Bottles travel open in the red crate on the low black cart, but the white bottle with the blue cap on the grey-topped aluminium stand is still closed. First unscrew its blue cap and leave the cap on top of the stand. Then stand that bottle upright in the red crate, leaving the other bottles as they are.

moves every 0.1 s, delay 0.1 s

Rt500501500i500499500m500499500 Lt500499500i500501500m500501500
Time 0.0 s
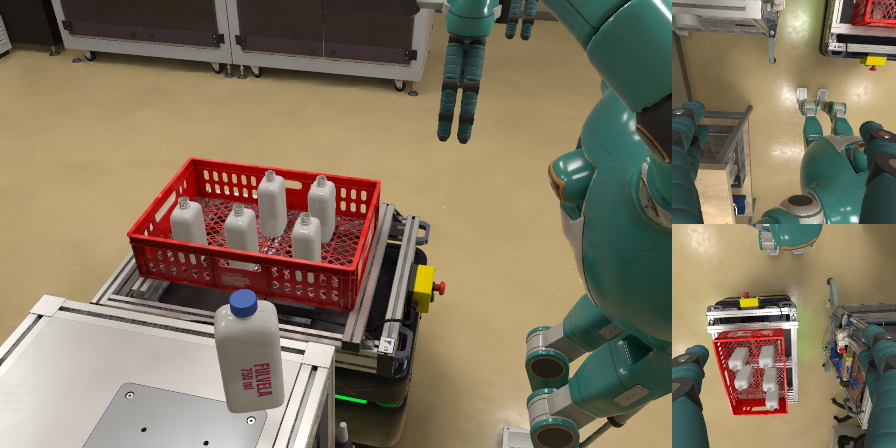C538 R573580487500600500478500403126t500425646i512574647m488574647e590557552 L536583416500600501522500598126t500575645i512426647m488426647e577561364

R494507501500498504500t500504501i500497501m500497501 L489504494500502501500t500491500i500509500m500509500
R484519501501495511500t500516505i500488504m500488504e504501510 L472511485499506501500t500488500i500512500m500512500
R476526501501493515500t500505501i500496501m500496501e506502513 L461516480499508502500t500489500i500511500m500511500e487513499
R475528502501493516500t500515504i500488503m500488503e502506514 L458517479499509502500t500492500i500511500m500511500e486513500
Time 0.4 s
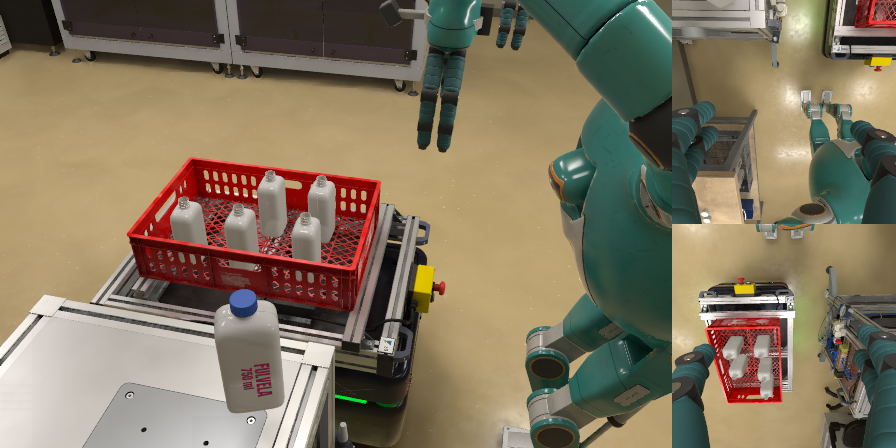C538 R568586488489599501483499402116t500434648i512567649m488567649e591558554 L528586412499600500527501596112t500565646i512436647m488436647e575563364

R475528503501493516500t500494497i500504498m500504498e498511515 L459516479499509502500t500493500i500511500m500511500e488510502
R476527503501492516500t500504500i500497500m500497500e497511514 L459515479499509503500t500494500i500511500m500511500e490507503
R476528503501493515500t500492497i500507498m500507498e496513514 L460517479499508503500t500494500i500511500m500511500e489507505
R476528502501493516500t500494498i500505498m500505498e497513514 L459516479499508503500t500494500i500511500m500511500e489504508
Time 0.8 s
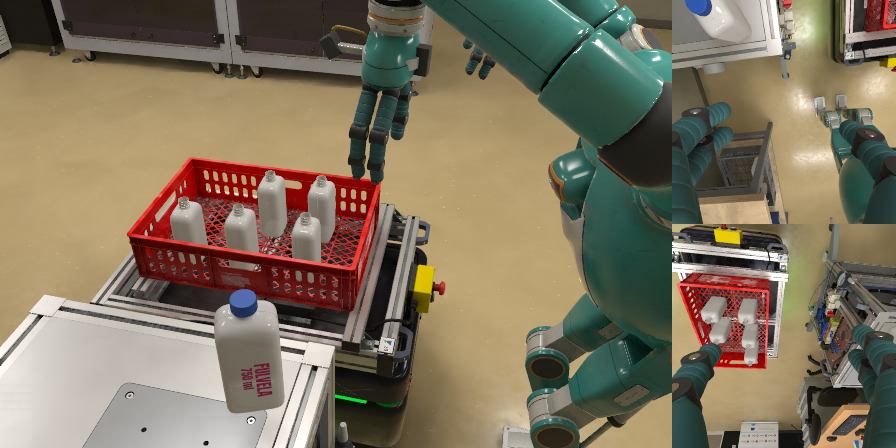C538 R556598489466594500495498400111t500436648i512565649m488565649e591562560 L510593403495600499540503592090t500556646i512449647m488449647e569567365

R475529502501493516500i500505498m500505498e495516514 L459517479498509503500t500493500i500510500m500510500e487505510
R475528503501492516500e492521513 L459516479498509503500t500492500i500504500m500504500e485506512
R475528503501492516500t500498499 L459517479499509503500t500491500i500504500m500504500e483509513
R475528503501493516500 L460519480499509503500t500491500e482510515
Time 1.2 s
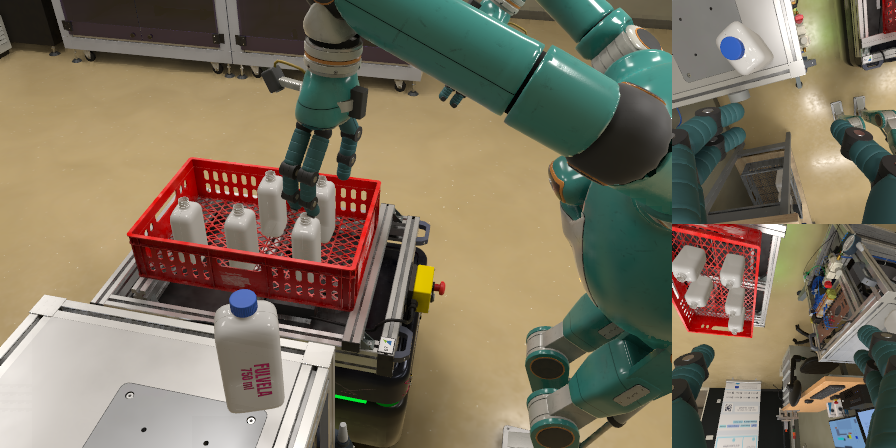C538 R545610490445583496507500400123t500430646i512570647m488570647e588569566 L492601393492600498552506585072t500548646i512459647m488459647e563570369

R475528503501493516500 L463524481499508503500t500499499i500505499m500505499
R476528503501493515500 L468531484499508503500t500487498i500514498m500514498
R476528503501493516500 L477537489499507503500t500497500i500503500m500503500
R475529503501493516500 L487544495499505502500t500499500i500496500m500496500
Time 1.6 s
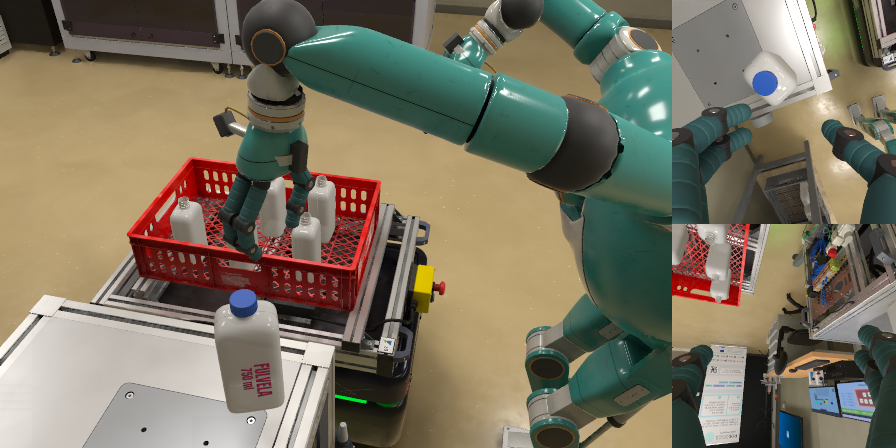C538 R533622491428569490517504402124t500429646i512570647m488570647e585578571 L477613385488599498562509578053t500538645i512467646m488467646e555576375

R482521502501494512500 L495535498500503502500i500493501m500493501
R492508500 L499515500500501501500
R499500500
R501500500
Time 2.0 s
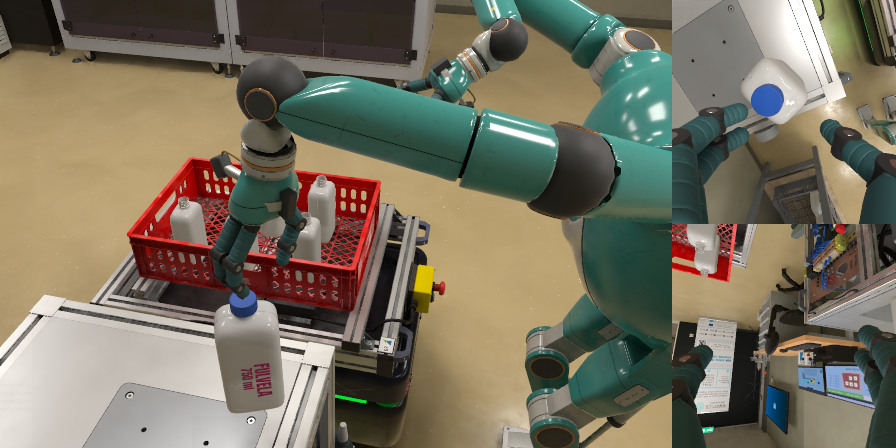C538 R527629491420558486523508403124t500429646i512570647m488570647e583587574 L474624384487599497565511576061t500540645i512462647m488462647e554581371

hold
hold
R488513501500497507500 L493514496t500495500i500505500m500505500
R477525503500494514500 L487526493500501500500
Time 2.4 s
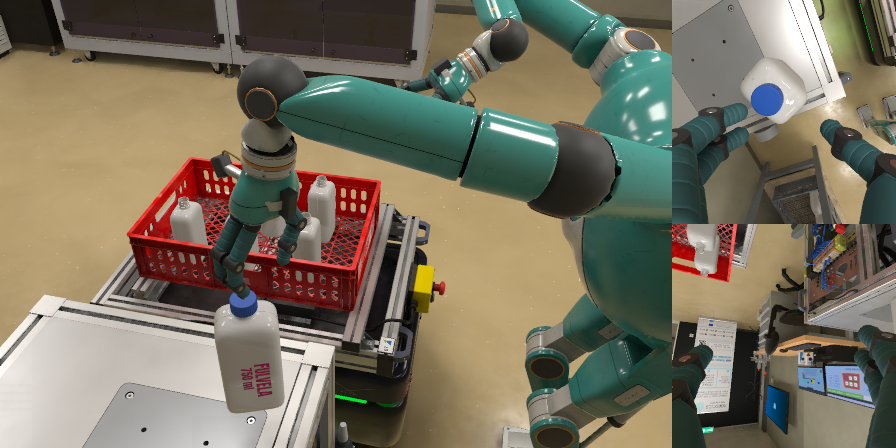C538 R526629491419557485523508403124t500429646i512570647m488570647e583587574 L474625384486599497565511576061t500540645i512462647m488462647e554581371

R473531503501493516500 L484527495t500495500i500505500m500505500
R476527503501493515500 L486519498t500495500i500504500m500504500
R487516502501495509500 L493510498500500501500t500492499i500507499m500507499
R496505501500498504500 Lt500498500i500502500m500502500
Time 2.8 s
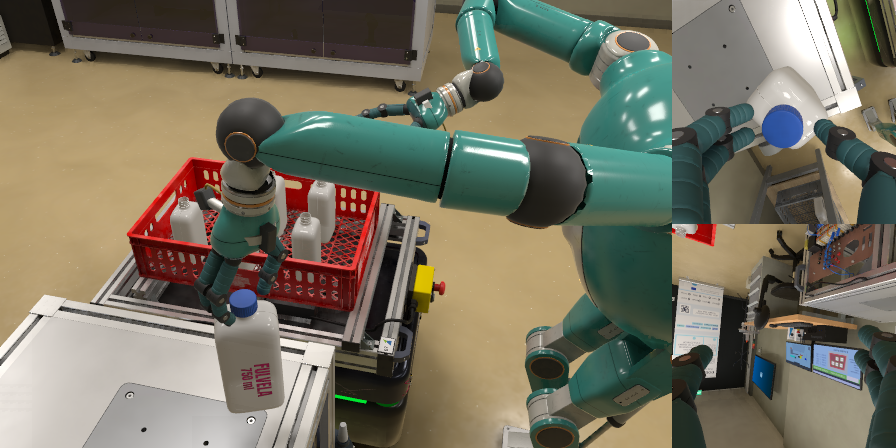C538 R516642492411539477531515406124t500429646i512570647m488570647e581602578 L468635382487599497565511575049t500534645i512467647m488467647e550586374

R500500500 Lt500492499i500507499m500507499
Lt500502500i500499500m500499500
Lt500497500i500503500m500503500
Lt500496501i500504501m500504501
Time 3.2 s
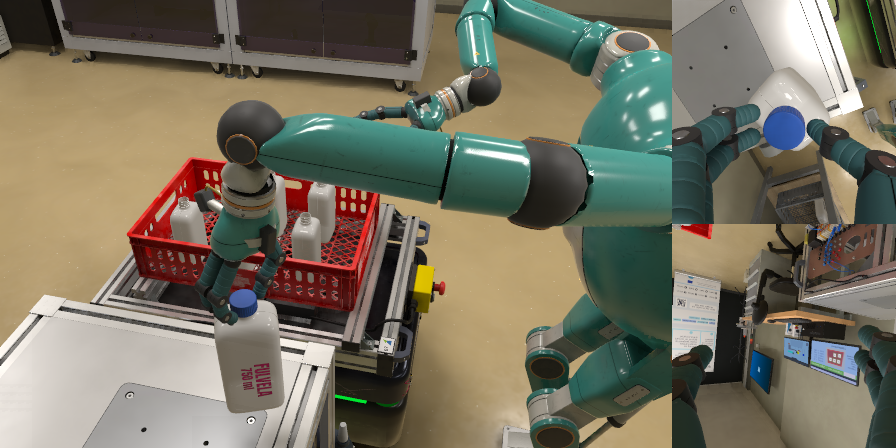C538 R515642492410537476531515406124t500429646i512570647m488570647e581604579 L468635382486599497565511575040t500529645i512472646m488472646e550586374

Lt500496500i500504500m500504500
Lt500496500i500505500m500505500
Lt500495500i500505500m500505500
Li500505500m500505500
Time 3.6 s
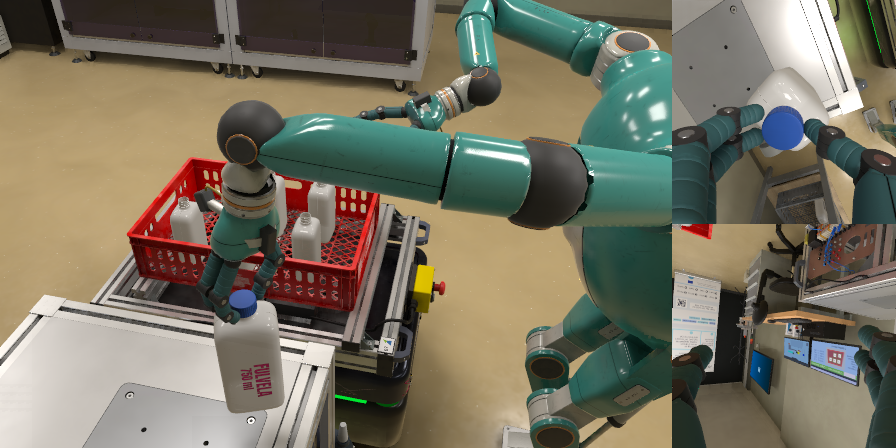C538 R515642492410537476531515406124t500429646i512570647m488570647e581604579 L468635382486599497565511575031t500525645i512476647m488476647e550586374

Lt500501500i500505500m500505500
Lt500494498i500504498m500505498
Lt500481492i500513495m500513495
Lt500468485i500521491m500521491
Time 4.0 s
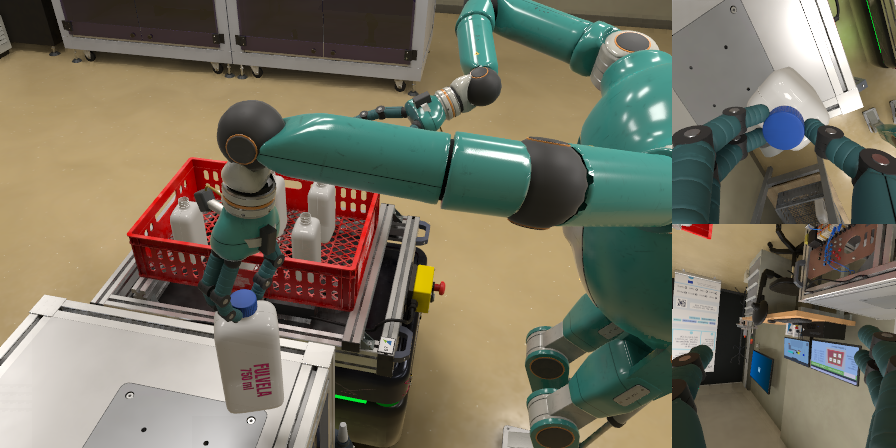C538 R515642492410537476531515406124t500429646i512570647m488570647e581604579 L468635382486599497565511575027t500524645i512480646m488479646e550586374

Lt500467483i500523490m500524490
Li500524490m500525490
Lt500469484
hold
hold
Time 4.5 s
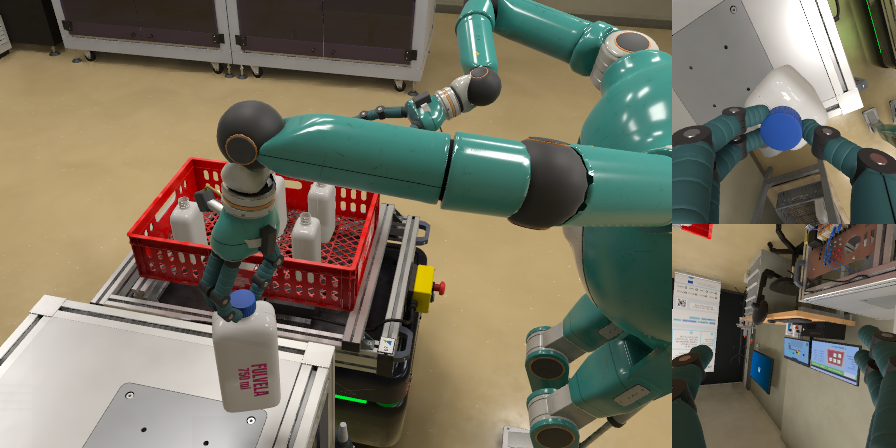C538 R515642492410537476531515406124t500429646i512570647m488570647e581604579 L468635382486599497565511575024t500521644i512480646m488479646e550586374

L501490503
L502479507500501500500
L505474517500504500500
L508475528500508501500
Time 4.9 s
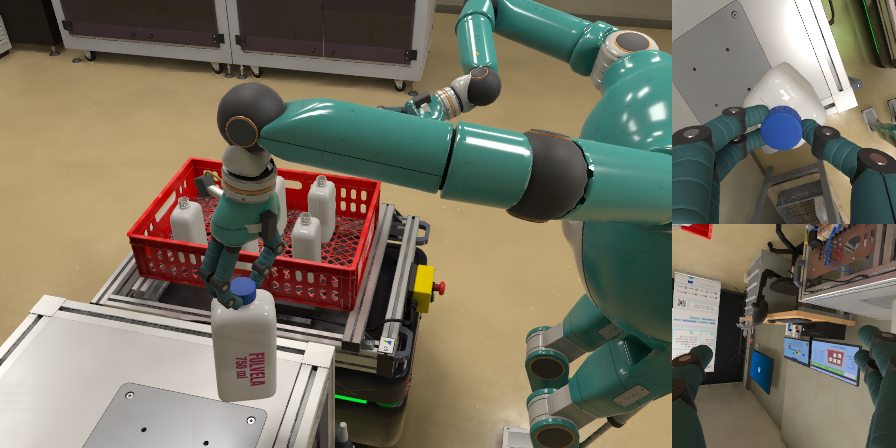C538 R515642492410537476531515406124t500429646i512570647m488570647e581604579 L469629384486599498566511574024t500521644i512480646m488479646e550585375

L510485536499513501500
L511497540499516501500
L512503542499517501500
L512504542499517501500
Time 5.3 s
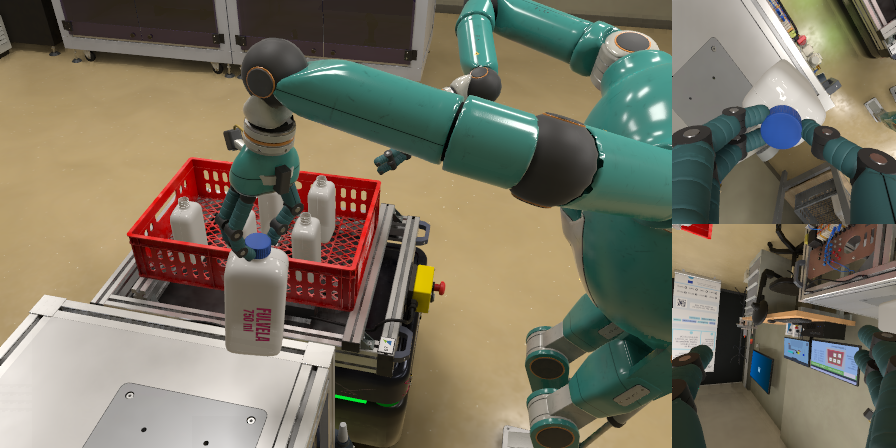C538 R515642492410537476531515406124t500429646i512570647m488570647e581604579 L473625400484599499579513559024t500520644i512480646m488479646e552581376

L512504543500518501500e499494506
L512504543500518501500
L512503542500517502500
L512504542500517501500
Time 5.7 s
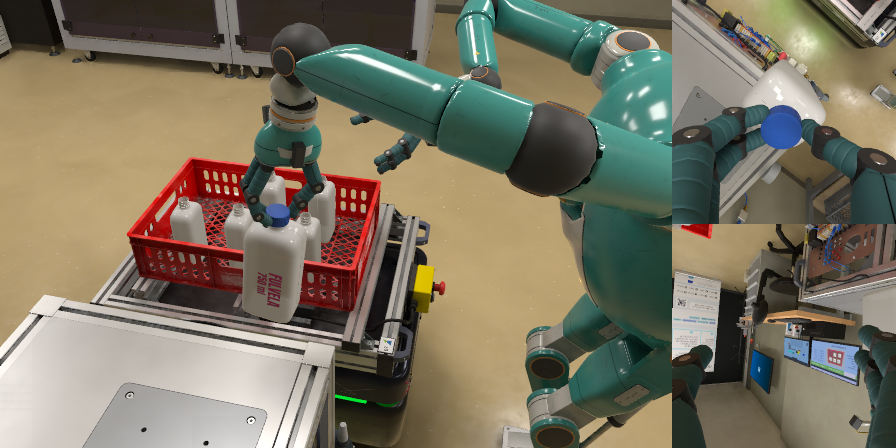C538 R515642492410537476531515406124t500429646i512570647m488570647e581604579 L478626419482598502592516536024t500520644i512480646m488479646e552579378

L511504542499517501500
L511504543499518501500
L512504542500518501500
L512503541500517502500e495496517
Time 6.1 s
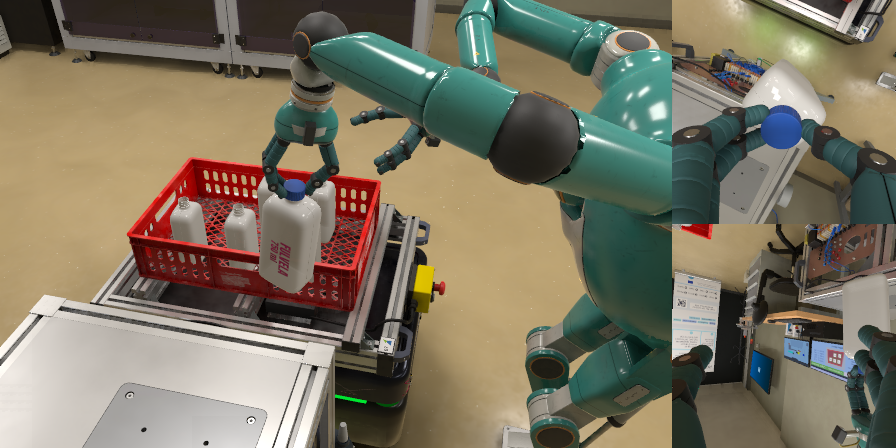C538 R515642492410537476531515406124t500429646i512570647m488570647e581604579 L483628438482598506598518510024t500520644i512480646m488479646e549578383

L512504542500517502500
L512503543500517501500
L511504543499517501500
L511504542499517501500
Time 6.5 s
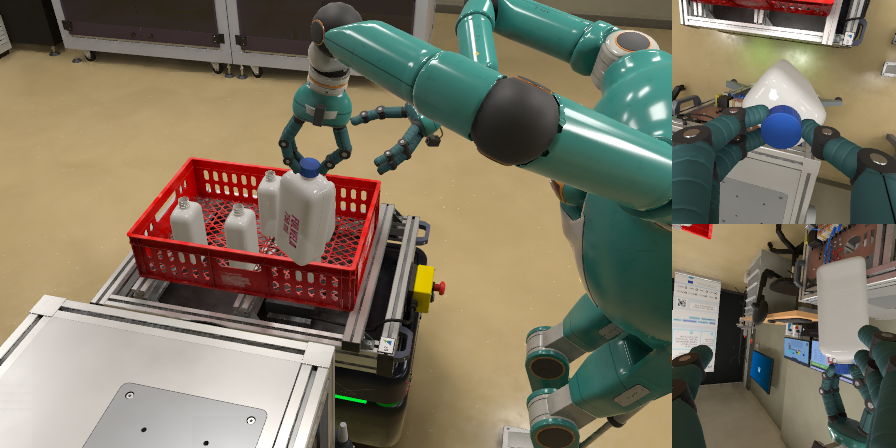C538 R515642492410537476531515406124t500429646i512570647m488570647e581604579 L488630457482598510597520484024t500520644i512480646m488479646e546578391

L512504542500518501500
L512504542500518502500e495500527
L511504542500517502500e496500529
L511503540500516501500e496503528
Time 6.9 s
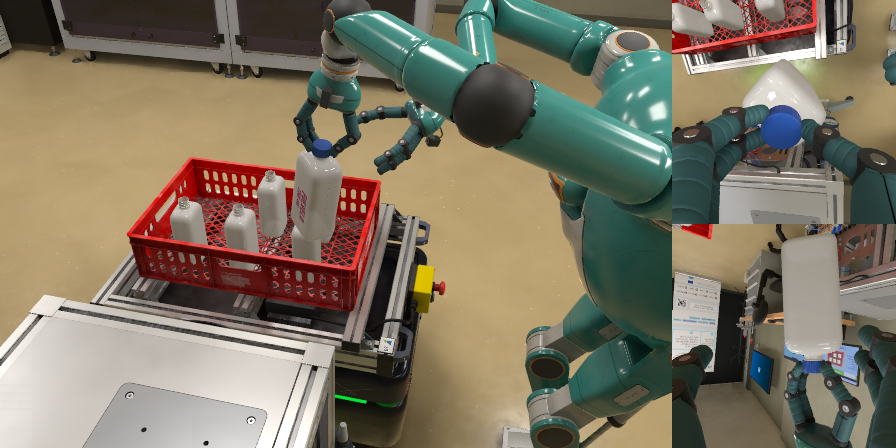C538 R515642492410537476531515406124t500429646i512570647m488570647e581604579 L493632476482598513588522459024t500520644i512480646m488479646e544579403

L507502524500510501500e498501518
L502500508e500498507
Lt500470485m500526489e499502499
L500499499
